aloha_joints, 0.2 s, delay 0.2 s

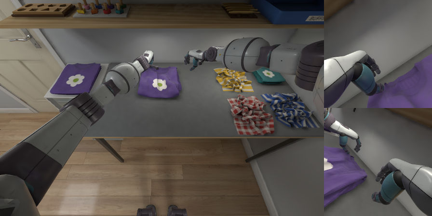R joints 100 34 -114 61 -68 9 167, 967 -203 902, 25 14 -96, 84 45 29, 40, tips 21 27 153, 30 88 154, 5 88 154. L joints 71 15 -57 49 0 -26 56, 1044 88 868, 50 -5 -87, -86 8 -50, 36, tips 21 -29 154, 30 -86 155, 5 -86 154. Torso joints 523. Base. Head 0 54. Camera 156 0 1487, 58 0 -81, 0 -100 0
[1.247, 0.254, -0.998, 0.857, 0.008, -0.453, 0.973, 0.31, 0.021, -0.029, 0.154, 0.030, -0.086, 0.155, 0.005, -0.086, 0.154, 1.751, 0.588, -1.996, 1.064, -1.195, 0.165, 2.916, 0.34, 0.021, 0.027, 0.153, 0.030, 0.088, 0.154, 0.005, 0.088, 0.154, 0.523, 0.000, 0.000, 0.000, 0.000, 0.948]

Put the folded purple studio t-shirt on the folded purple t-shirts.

[1.345, 0.376, -1.172, 0.939, 0.491, -0.489, 0.673, 0.30, 0.021, -0.029, 0.154, 0.030, -0.086, 0.155, 0.005, -0.086, 0.154, 1.754, 0.587, -2.001, 1.066, -1.196, 0.163, 2.920, 0.34, 0.022, 0.027, 0.153, 0.029, 0.089, 0.155, 0.006, 0.088, 0.155, 0.523, 0.000, 0.000, 0.000, 0.000, 0.947]
